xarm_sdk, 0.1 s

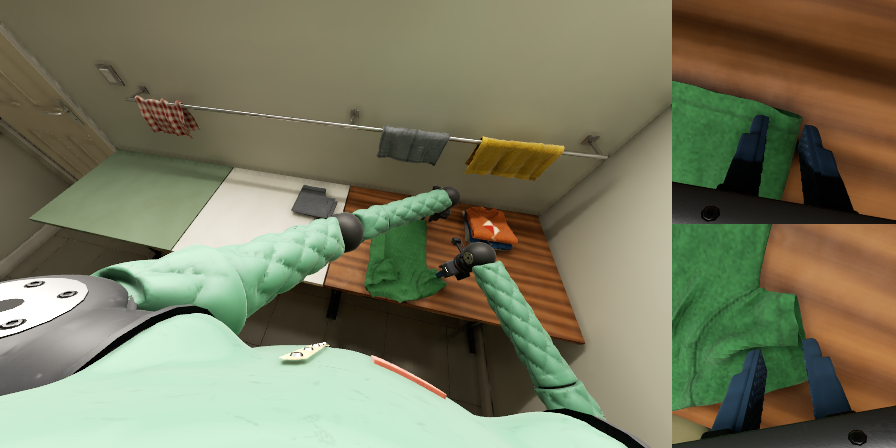R 590 -312 56, 10 16 -98, 53 -84 -9, 29. L 871 -251 44, 24 9 -97, 1 -100 -9, 25. Base. Camera 135 10 896, 57 15 -81, 24 -97 -1
right.set_servo_cartesian([589.6, -312.0, 56.4, -175.0, -9.9, 31.4])
right.set_gripper_position(223)
left.set_servo_cartesian([870.7, -250.6, 43.5, -174.7, -13.7, -0.7])
left.set_gripper_position(190)
base.move(0.0, 0.0, 0.0)

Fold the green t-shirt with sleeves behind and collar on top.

right.set_servo_cartesian([590.0, -314.7, 55.9, -175.7, -10.0, 31.8])
left.set_servo_cartesian([870.8, -252.1, 42.0, -175.6, -13.8, -0.9])
